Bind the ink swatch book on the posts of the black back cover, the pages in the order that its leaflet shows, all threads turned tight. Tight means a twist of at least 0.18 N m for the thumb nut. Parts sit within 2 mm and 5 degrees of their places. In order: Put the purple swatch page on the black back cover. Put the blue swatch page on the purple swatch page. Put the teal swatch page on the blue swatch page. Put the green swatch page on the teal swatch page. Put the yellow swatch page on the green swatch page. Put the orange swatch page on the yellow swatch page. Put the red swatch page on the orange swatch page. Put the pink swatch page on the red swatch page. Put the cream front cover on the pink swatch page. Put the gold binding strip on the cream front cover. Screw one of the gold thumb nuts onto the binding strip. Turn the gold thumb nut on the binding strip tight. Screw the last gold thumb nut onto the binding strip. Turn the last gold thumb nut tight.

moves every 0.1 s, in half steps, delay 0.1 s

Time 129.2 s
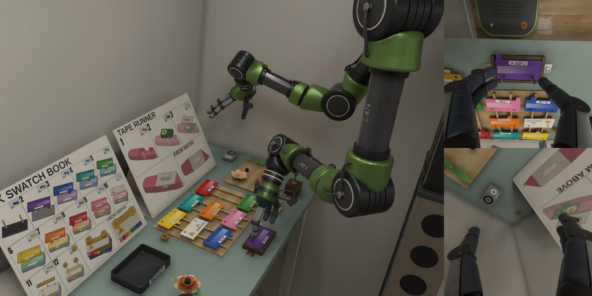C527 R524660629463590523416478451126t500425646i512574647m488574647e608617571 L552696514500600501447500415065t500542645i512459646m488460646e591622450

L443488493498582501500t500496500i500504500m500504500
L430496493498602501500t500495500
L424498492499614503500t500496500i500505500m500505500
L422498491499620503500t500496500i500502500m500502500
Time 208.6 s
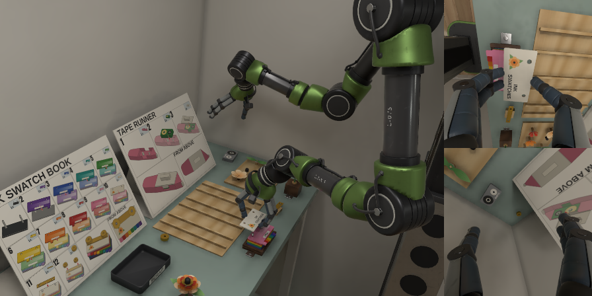C527 R524660629463590523416479451126t500425646i512574647m488574647e607617571 L547693515496600503411495546041t500529645i512471646m488471646e602617430

L520530498
L508522498
hold
hold
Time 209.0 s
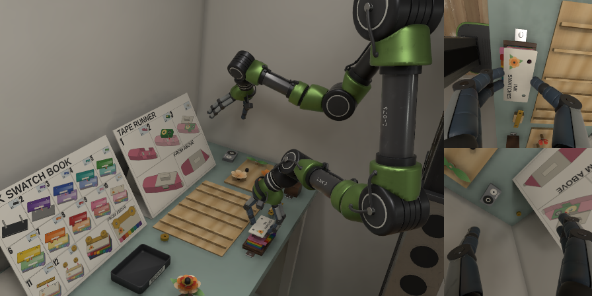C527 R524660629463590523416478451126t500425646i512574647m488574647e607617571 L552697514499600500411500546041t500529645i512471646m488471646e600617430

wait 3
L503500501
L501502502
L501504502
L502506499
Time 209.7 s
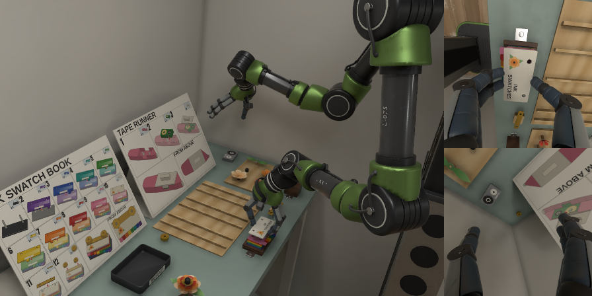C527 R524660629463590523416478451126t500425646i512574647m488574647e608617571 L552698514500600500411500546041t500529645i512471646m488471646e600617430

L502506499
L502508499
L502510499
L502510499
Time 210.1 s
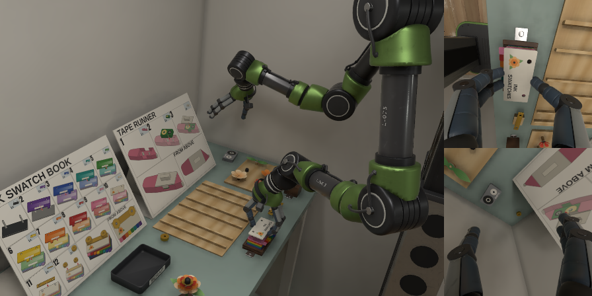C527 R524660629463590523416478451126t500425646i512574647m488574647e608617571 L552699514500600500411500546041t500529645i512471646m488471646e600617430

L502508499
hold
hold
hold
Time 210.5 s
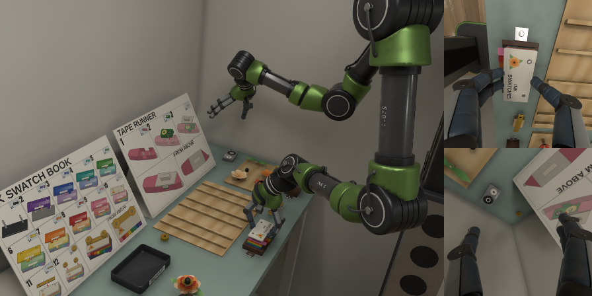C527 R524660629463590523416478451126t500425646i512574647m488574647e608617571 L552700514500600500411500546041t500529645i512471646m488471646e599618431

L502500499t500491498i500508498m500508498
Lt500496499i500503499m500503499
Lt500501500i500499500m500499500
Lt500502500i500498500m500498500
Lt500503500i500497500m500497500
Lt500504500i500496500m500496500
Li500497500m500497500
Lt500503500
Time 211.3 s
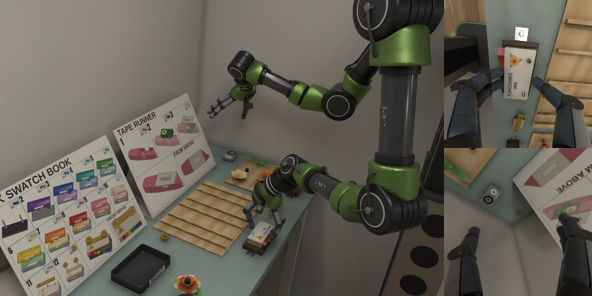C527 R524660629463590523416478451126t500425646i512574647m488574647e608617571 L552701514500600500411500546048t500533645i512467646m488467646e599618431

L502498499
L502486499
L502472499
L502462499
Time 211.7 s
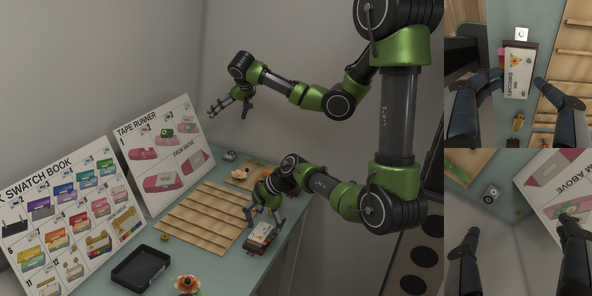C527 R524660629463590523416478451126t500425646i512574647m488574647e608617571 L552700514500600500411500546052t500535645i512466646m488466646e599618431

L502462499
L502470499
hold
hold
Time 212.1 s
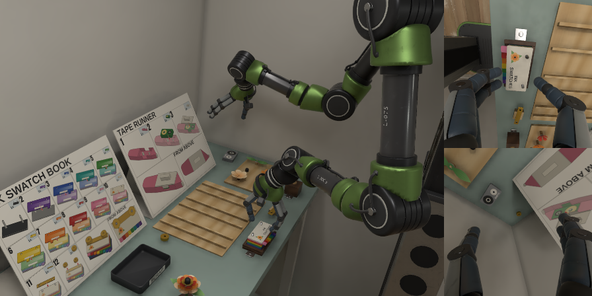C527 R524660629463590523416478451126t500425646i512574647m488574647e608617571 L552694514500600500411500546052t500535645i512466646m488466646e600617429

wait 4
L503500501
hold
hold
hold
Lt500502501i500498501m500498501
Lt500510503i500491502m500491502
Lt500520504i500478503m500481503
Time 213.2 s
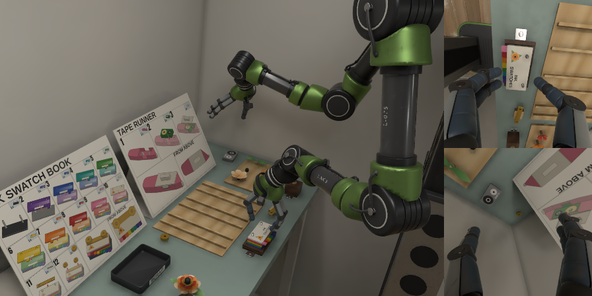C527 R524660629463590523416478451126t500425646i512574647m488574647e608617571 L552694515500600500411500546053t500536645i512465647m488465647e600617429

Lt500532501i500472501m500469501
Lt500529498i500474499m500470498
Li500481497
Lt500508497
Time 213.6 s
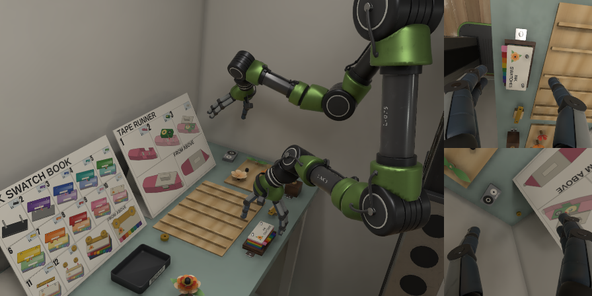C527 R524660629463590523416478451126t500425646i512574647m488574647e608617571 L552694515500600500411500546105t500562649i512441649m488440650e600617429

Lm500497499
hold
R500496500 Lt500494500i500506500m500506500
R493488504 L501496502t500487500i500511500m500511500
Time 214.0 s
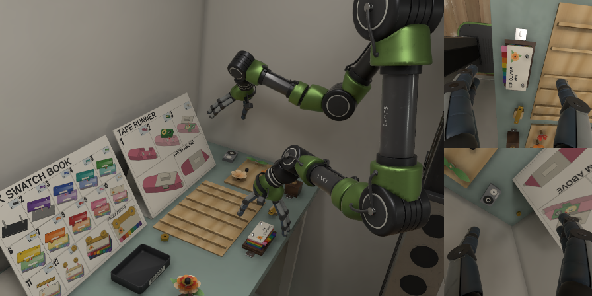C527 R524660629463590523416478451126t500425646i512574647m488574647e608617571 L552694515500600500411500546126t500574645i512427647m488427647e600617429

R484474512 L502496503t500488500i500511499m500511499
R471454521501500502500 L505496509502500499500t500489499i500510499m500510499
R459438530 L508498514503502501500t500489500i500511500m500510500
R447422536 L511498519t500488500i500512500m500512500
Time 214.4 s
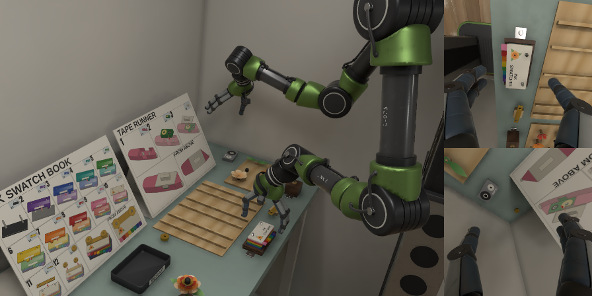C527 R521656631463590524416478451126t500425646i512574647m488574647e605615573 L552693515500600500411500546100t500559645i512442646m488442647e600617429

R444418538501500502500 L514498524504502503500t500487499i500512500m500512500
R446422535 L515498531505502502500t500488495i500512496m500511497
R458436528 L518498536505502502500t500487489i500512490m500512491
R470452519 L520498539505504502500t500487486i500513485m500513485
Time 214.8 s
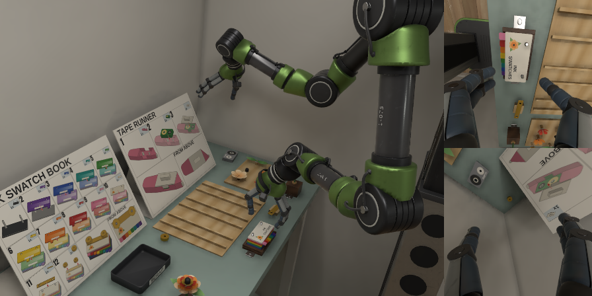C527 R511643637462590524416478451126t500425646i512574647m488574647e595610578 L554693520499600503412498547069t500543642i512458644m488456645e597618430

R482468512 L523498545505504502500t500489489i500511488m500512487
R492482507 L522498547505504502500t500490494i500511494m500511493
L523498549t500490498i500510498m500510498
L522498552503504501500t500487499i500513499m500513499
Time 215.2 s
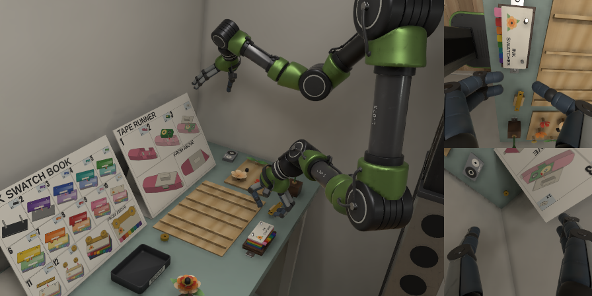C527 R508638640462589524416478451126t500425646i512574647m488574647e589606581 L557693528498600505413495549039t500528630i512473631m488472631e594619433

L524498551502504499500t500499499i500501499m500501499
L522498552502504499500t500497499i500503499m500503499
L523498549500504500500t500496500i500505500m500505500
L524498551499504498500t500496500i500505500m500505500
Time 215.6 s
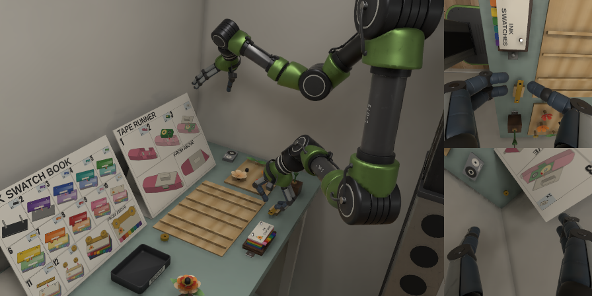C527 R508638640462589524416478451126t500425646i512574647m488574647e589606581 L561693536498600507414495551025t500521629i512479630m488479630e591621439

L523500549497504499500t500496501i500504501m500504501
L523500549496504497500t500498499i500501499m500501499
L520500548496504497500t500499500i500501500m500501500
L520500544496504497500m500501500
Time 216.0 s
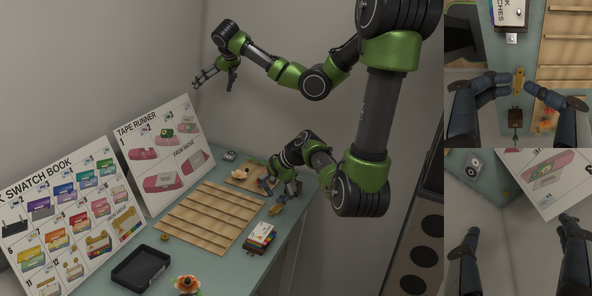C527 R508638640462589524416478451126t500425646i512574647m488574647e589606581 L564693545499600505415496553016t500517629i512484630m488484630e589622447

L518500540495504498500
R501498497 L517500534495502498500
L514502529
L511508524497502499500
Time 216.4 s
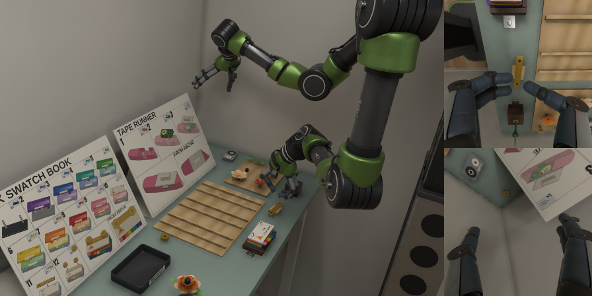C527 R508638640462589524416478451126t500425646i512574647m488574647e589606581 L567693552500600502416499554016t500517629i512484630m488484630e588623455

L507514517497502499500
L506520510
L503524505
L503526501
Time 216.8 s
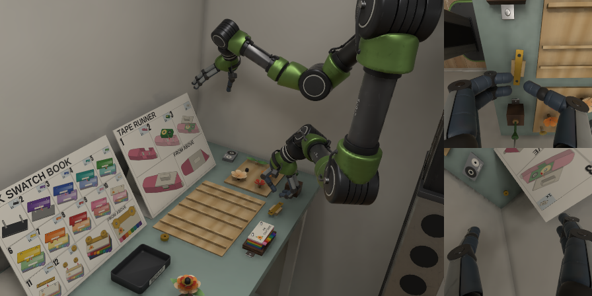C527 R508638640462589524416478451126t500425646i512574647m488574647e589606581 L568696555500600500416500555016t500517629i512484630m488484630e588623460

L502524499
L502518499
L502514499
L502508499
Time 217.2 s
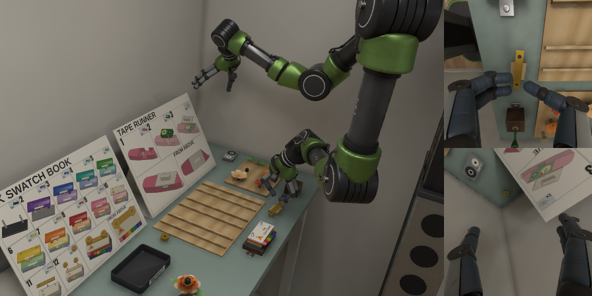C527 R508638640462589524416478451126t500425646i512574647m488574647e589606581 L568700555500600500416500555016t500517629i512484630m488484630e588623461

L502506499
hold
L502502499
L501502497
